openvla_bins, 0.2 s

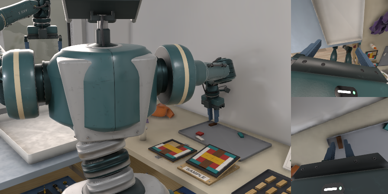R 338 108 1578, 13 91 39, 58 25 -77, 28. L -406 -163 1280, -1 95 30, 95 -8 30, 110. Base. Camera 611, 1 -95 -30

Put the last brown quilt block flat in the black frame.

129 133 131 128 129 128 64 128 128 128 128 128 128 255 128 128 128
